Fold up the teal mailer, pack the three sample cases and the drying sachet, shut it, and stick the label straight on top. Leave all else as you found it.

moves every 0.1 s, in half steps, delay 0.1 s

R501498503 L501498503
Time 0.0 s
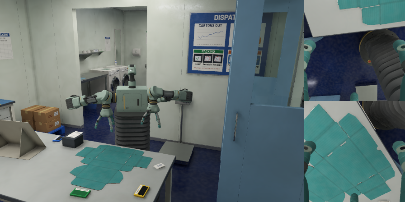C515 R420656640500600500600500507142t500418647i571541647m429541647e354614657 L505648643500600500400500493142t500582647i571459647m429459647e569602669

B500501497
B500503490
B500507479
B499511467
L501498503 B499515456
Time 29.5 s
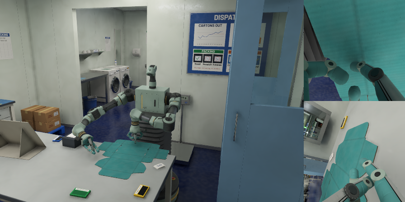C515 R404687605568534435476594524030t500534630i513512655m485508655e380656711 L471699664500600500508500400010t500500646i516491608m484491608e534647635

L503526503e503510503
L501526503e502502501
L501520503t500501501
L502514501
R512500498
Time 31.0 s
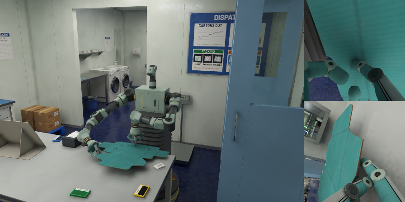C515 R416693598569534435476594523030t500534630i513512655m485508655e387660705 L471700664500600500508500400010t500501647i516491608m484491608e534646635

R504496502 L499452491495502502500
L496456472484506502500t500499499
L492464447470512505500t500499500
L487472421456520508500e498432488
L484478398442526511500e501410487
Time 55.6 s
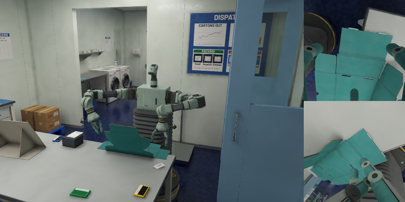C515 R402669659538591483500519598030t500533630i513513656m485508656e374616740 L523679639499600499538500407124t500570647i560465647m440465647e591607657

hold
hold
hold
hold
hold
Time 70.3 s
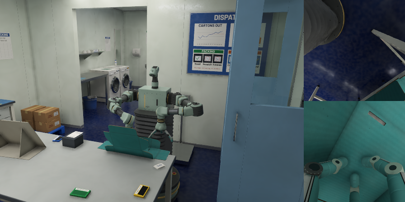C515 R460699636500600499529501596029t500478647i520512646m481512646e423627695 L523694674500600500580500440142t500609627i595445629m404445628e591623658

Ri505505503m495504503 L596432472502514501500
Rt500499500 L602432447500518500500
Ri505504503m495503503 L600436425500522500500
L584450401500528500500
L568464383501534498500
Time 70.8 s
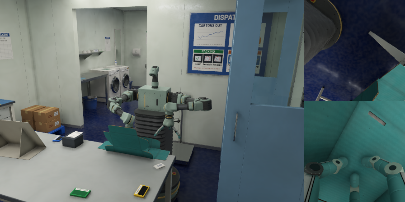C515 R460699636500600499529501596029t500477647i520511646m481511647e423627695 L540683666499600500573501432142t500609627i595445629m404445628e612615669

L549478366501538498500
Rt500501500 L539488358499542497500
L531494353498542499500
L528498354498544499500
L518502352496544500500
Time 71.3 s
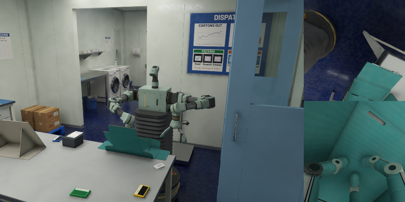C515 R460699636500600500529500596029t500477647i519511647m481511647e423627695 L550679641500600501554501416142t500609627i595445629m404445628e612613670

Rt500501500i504505503m495503503 L507506352494544500500e439492464
L487510354487544499500
L468516357483544499500
L452520364478542500500
Rt500501500i504505503 L443524366478542502500
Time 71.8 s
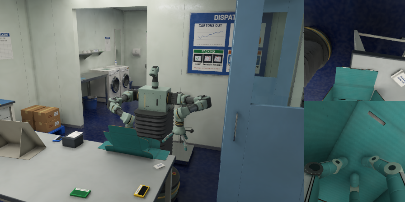C515 R460699637500600500529500596029t500478647i519511647m481511647e423627695 L550681613499600497529497404142t500609627i595445629m404445628e599613662

L438526368477542503500
Rt500501500 L433528369475542503500
L430532371475540503500
L425538378475536503500
L417550403475528503500
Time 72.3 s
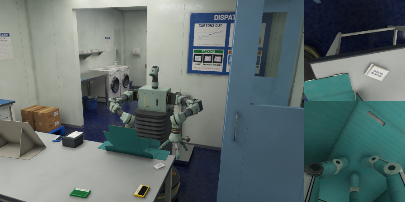C515 R460699637500600500529500596028t500478647i519511647m481511647e423627695 L537687585494598482501482402142t500609627i595445629m404445628e579620654

L411560433477520503500
Rm496503502 L411566480
L418562520492502503500
L437552552499494502500
Ri504505502 L461536568506490500500
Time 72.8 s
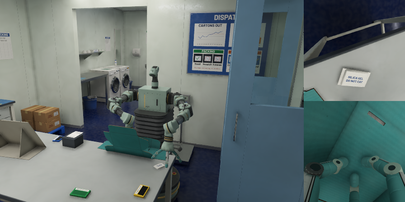C515 R460699637500600500529500596028t500478647i519511647m480511647e423627695 L524697579491596474493474404142t500609627i595445629m404445628e567628652

L495518576513484499500
L518500577520480498500
L530488579525476497500
L528482583528474496500
L518480587528474494500
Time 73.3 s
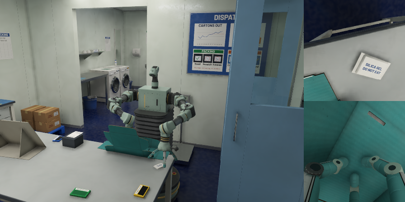C515 R460699637500600500529500596028t500478647i519511647m481511647e423627695 L524700592494598483504483402142t500609627i595445629m404445629e575626653

L503482592528474494500
Rt500500499 L488486592525472493500
L475492591519472495500
L460498585512470496500m499498498
Rt500500501m497503502 L452500575508472497500
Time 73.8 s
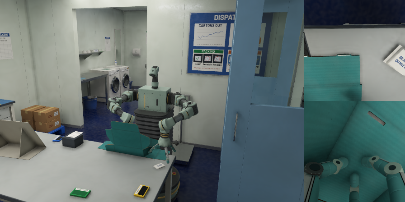C515 R460699637500600500529500596028t500479646i519511646m481511646e423627695 L523698609499600498522498403142t500609627i595445629m405446630e577622654

L458500554504478500500
L472500532503488499500m498498498
Rt500499500 Lm497498497
Lm497498497
hold
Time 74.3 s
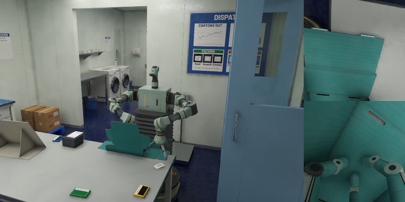C515 R460699637500600500529500596028t500479646i519511646m481511646e423627695 L518698617500600500533500406142t500609627i595445629m405445629e576622654

Rm497503503
Ri503505503
Rt500499501
L497498501
L495498502
hold
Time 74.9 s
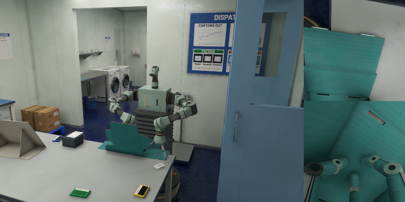C515 R461699637500600500529500596028t500478647i520511647m481511647e423627695 L517698617500600500533500406142t500609627i595445629m405445629e576622654

L495498502
hold
Ri503506502
hold
Ri502506502
Rm496504502 L489500506500496500500
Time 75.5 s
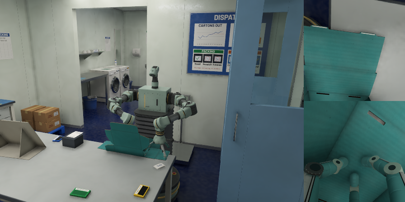C515 R461699637500600500529500596028t500478647i520511647m481511647e423627695 L517698617500600500533500406142t500609627i595445629m405445629e575622654

Rt500499500 L469502513500486500500
L469504518500482500500
L504502512500482500500m498499498
L550498505500486500500
L592496501500490500500m498499498
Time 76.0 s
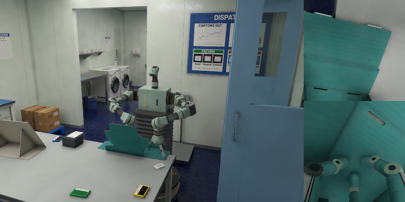C515 R460699637500600500529500596028t500478646i519511646m480511647e423627695 L517699619500600500542500409142t500609627i595445629m404444628e575623654

L617494511500488500500
Rm497504502 L624494534501482498500m499500499e614488534
L624492562501474498500m500500501e624486545
L619492584501466498500
L611492602501464498500m501501501
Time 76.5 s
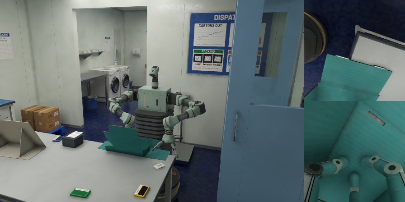C515 R460699637500600500529500596028t500478646i519511646m480511646e423627695 L538698626500600500552500415142t500609627i595445629m403444627e597621660

Rm498504502 L599492617502464501500
L577494629502466501500
L550496642502470501500
L514502640501478498500
Ri502506503 L475514619501484498500
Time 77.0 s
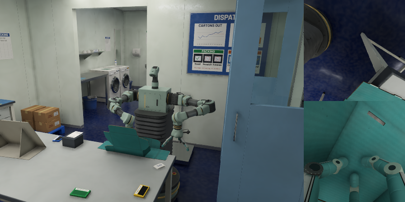C515 R460699637500600500529500596028t500478646i519511646m480511646e423627695 L552697649499600500569500428142t500609627i595445629m404445629e617623672

L445524586
L426528548e438512455
L432522509502504501500e438508457
L450506469502510501500
Rm499504502 L467490439502514501500
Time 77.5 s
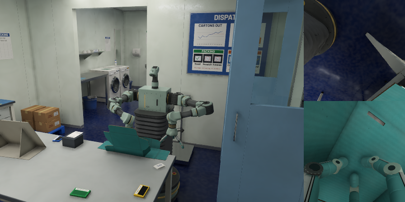C515 R460699637500600500529500596028t500478646i519511647m480511647e423627695 L541701657500600500570500429142t500609627i595445629m404445629e609625666

L471478423500518500500
Ri503507502 L462476419500520500500
L447480424500522500500
L432486435500524500500
Rm499503502 L418494451499526502500
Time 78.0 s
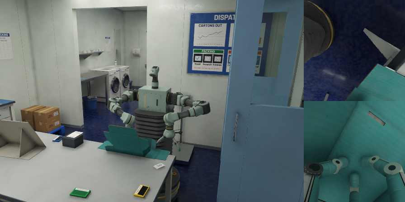C515 R460699637500600500529500596029t500478646i519511647m481511647e423627695 L534698644500600501561501421142t500609627i595445629m406445630e600622661

L414500473497526501500m497500498
L413506496497526501500m497499497
Rt500500501 L438506505498524499500m497499497
L484502491
L537498474500510500500m498498498
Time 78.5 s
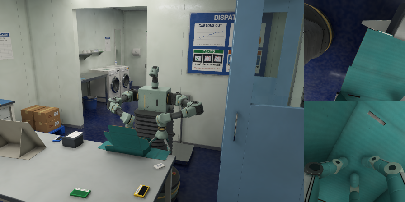C515 R460699636500600500529500596029t500478647i519512647m481512647e423627695 L521699641500600500547500412142t500609627i595445629m405446629e587622656

L579494461
Ri502506502 L605492470500494500500e584492532
Rt500499500m499502502 L622492498500480500500e601490544
Ri502505502 L628494531500468500500m501500501e615496558
L630496558500458500500
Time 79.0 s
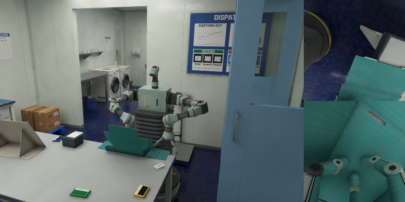C515 R460699636500600500529500596029t500478647i519512647m481512647e423626695 L539698637500600500552501415142t500609627i595445629m403444627e602621663

Rm499502502 L621498567500456500500m502501502
L603498564501458498500m501501501
L574496550501468498500
L545498532
hold
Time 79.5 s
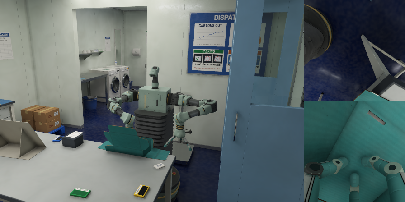C515 R461699637500600500529500596028t500478647i520511647m481511647e423627695 L558698648499600500571500430142t500609627i595445629m404445629e620623675

Ri501506502
hold
hold
L507522514500492500500
L514548523500486500500
L514578519500484500500
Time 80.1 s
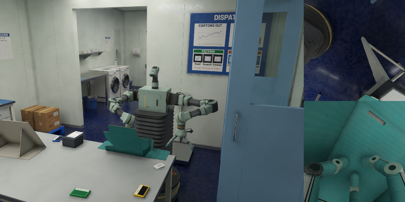C515 R461699637500600500529500596028t500478647i520511647m481511647e423627695 L559699649500600500573500432142t500609627i595445629m404445629e622624677

L506588500500486500500
Ri500506502 L491574470
L478546448e455512462
Rm498503501 L478500448498498499500e467494471
L486458462
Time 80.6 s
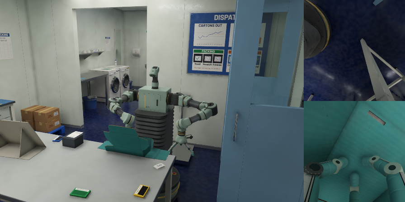C515 R461699637500600500529500596028t500478647i519511647m481511647e423627695 L559713647500600501578501437142t500609627i595445629m404445629e618629673

L492426477
L491410490500502500500
L489404495500506500500
L483404499500512500500
Ri501505502 L472406499500518500500
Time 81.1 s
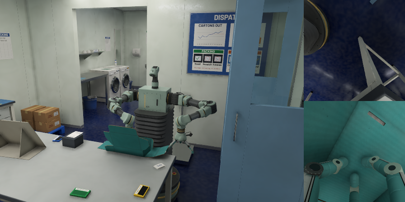C515 R460699637500600500529500596029t500478647i519511647m480511646e423627695 L558700642500600500577500436142t500609627i595445629m404445629e618622673

Rm500502501 L464410498500522500500m500499499
L451416497500524500500
L443422496500526500500
Rm500502502 L436428497500526500500e448456470
L431432495500526500500m498499498e441454469
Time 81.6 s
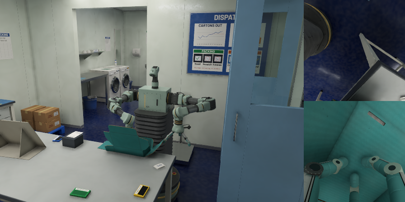C515 R460699637500600500529500596029t500478647i519511647m480511646e423627695 L550684642500600500567500426142t500609627i595445629m406445630e613615670

L424442497500526500500
L417454496500528500500m497498497
L412464494500528500500
L408472492500528500500
L406484492500528500500m497498497
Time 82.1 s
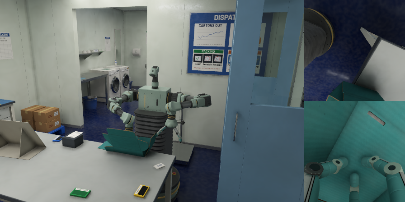C515 R460699637500600500529500596028t500478647i519511647m481511647e423627695 L536675640500600500553500415142t500609627i595445629m405445629e600608664

L408498492500528500500
L412518494500526500500
L418536499500520500500
Rm500502501 L431556504500514500500
Rt500501500 L444568509
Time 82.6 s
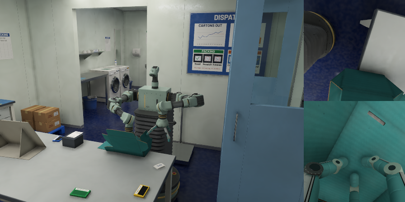C515 R460699637500600500529500596028t500478647i519511647m481511647e423627695 L520676639500600500538500408142t500609627i595445629m404444628e585609658

L464578509
L480574507m499501500
L491536505m500502500
L499488502m502503502
L513448499m504505504
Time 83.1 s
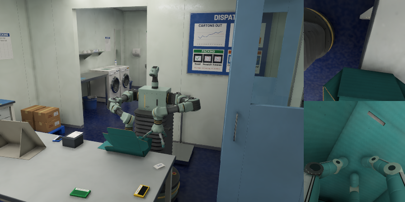C515 R460699637500600500529500596028t500478647i519511647m480511647e423627695 L514686640497600500536501407142t500609627i595445629m401442625e583615656

L532420491m503503503
L563408485m501502501
Rt500499500m501502501 L589410478m499500499
L608426473m498499498
L621444470
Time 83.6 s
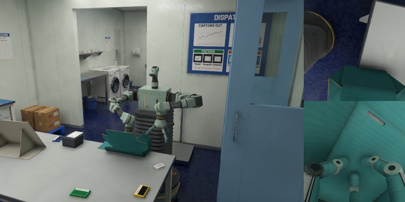C515 R460699637500600500529500596028t500478647i519511647m480511647e423627695 L522672637500600500536500407142t500609627i595445629m406447631e591606660

L627464466m497498497
L627480466m498498498
L612490469e571498538
L592496475
L558498485
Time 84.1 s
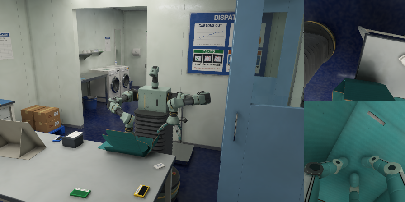C515 R460699637500600500529500596028t500478646i519511647m481511647e423627695 L546667631500600500536500407142t500609627i595445629m405446629e607605668

L531498493
hold
hold
hold
hold
